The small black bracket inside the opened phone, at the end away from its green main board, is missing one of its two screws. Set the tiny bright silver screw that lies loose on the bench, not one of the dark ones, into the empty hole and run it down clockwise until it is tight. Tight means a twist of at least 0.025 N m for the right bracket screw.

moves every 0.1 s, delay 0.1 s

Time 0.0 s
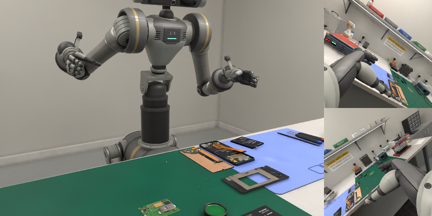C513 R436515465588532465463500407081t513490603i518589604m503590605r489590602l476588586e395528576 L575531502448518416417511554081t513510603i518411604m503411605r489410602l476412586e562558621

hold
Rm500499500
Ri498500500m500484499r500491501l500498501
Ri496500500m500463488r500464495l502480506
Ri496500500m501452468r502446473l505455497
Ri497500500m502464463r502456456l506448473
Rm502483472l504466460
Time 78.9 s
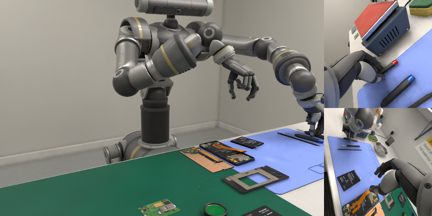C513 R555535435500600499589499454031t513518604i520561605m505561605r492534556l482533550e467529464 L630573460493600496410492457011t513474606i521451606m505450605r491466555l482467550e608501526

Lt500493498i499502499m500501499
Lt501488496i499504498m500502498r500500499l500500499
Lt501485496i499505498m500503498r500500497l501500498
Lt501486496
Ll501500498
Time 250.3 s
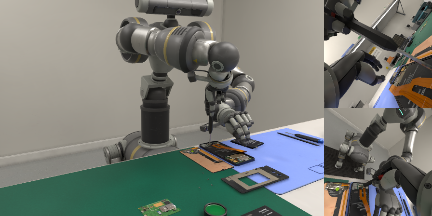C513 R533548435505599509504490599002t513532604i520547605m504546605r492536547l481535543e475493456 L552562415530557423515576563019t513476604i520445605m506445605r492466556l482468550e587541528

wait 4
R501500501
hold
hold
R500501500
hold
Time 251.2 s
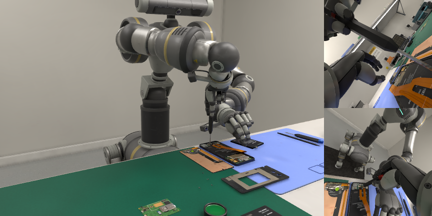C513 R533548435505599509504491599002t513532604i520547605m504546605r492536547l481535543e475493456 L552562415530557423515576563019t513476604i520445605m506445605r492466556l482468550e587541528

hold
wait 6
R501500499
hold
R500501500
R500502500t501511496i499493498
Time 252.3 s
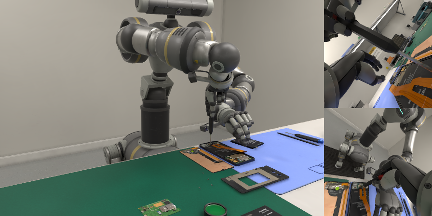C513 R533548435505599509504491599002t513532604i520547605m504546605r492536547l481535543e476494456 L552562415530557423515576563019t513476604i520445605m506445605r492466556l482468550e587541528

R500503500
R500504500
R500505500
hold
hold
hold
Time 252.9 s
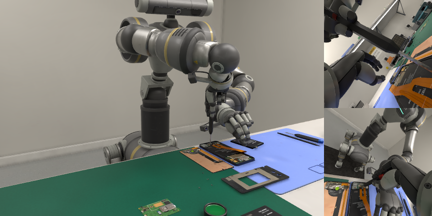C513 R533549435505599509504491599001t513532604i521546606m505546605r492536547l481535543e476494456 L552562415530557423515576563019t513476604i520445605m506445605r492466556l482468550e587541528

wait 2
R500502500
R500500500
R499499500
R499499500
hold
R500499500
hold
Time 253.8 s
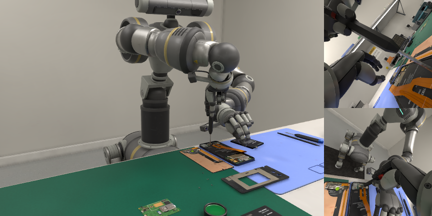C513 R533548435505599509504491599001t513532604i521547606m505546606r492536547l481535543e476494456 L552562415530557423515576563019t513476604i520445605m506445605r492466556l482468550e587541528

Rt502510496i497492497
hold
hold
hold
R500500501
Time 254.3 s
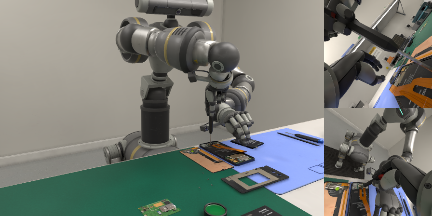C513 R533548435505599509504491599002t514532604i521547606m504546605r492536547l481535543e476494456 L552562415530557423515576563019t513476604i520445605m506445605r492466556l482468550e587541528

R500500502
R500501501
hold
hold
hold
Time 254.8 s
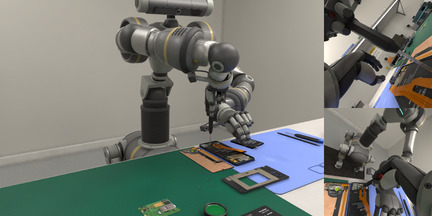C513 R533548435505599509504491599002t514532604i520547606m504546605r492536547l481535543e475494456 L552562415530557423515576563019t513476604i520445605m506445605r492466556l482468550e587541528

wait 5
R499501500
Rt500510497
R499500500
hold
hold
hold
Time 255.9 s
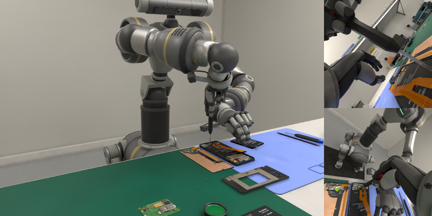C513 R533548435505599509504491599002t513532604i520547606m504546605r492536547l481535543e475494456 L552562415530557423515576563019t513476604i520445605m506445605r492466556l482468550e587541528

hold
hold
R499500500
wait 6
R500501499
hold
R500502500
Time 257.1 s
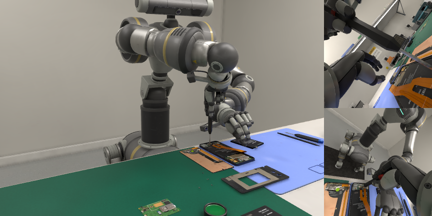C513 R533548435505599509504491599002t513532604i520547606m504546605r492536547l481535543e475494456 L552562415530557423515576563019t513476604i520445605m506445605r492466556l482468550e587541528

hold
R500504500
R500505500
R500505500
hold
R500505499
hold
Rm501497498
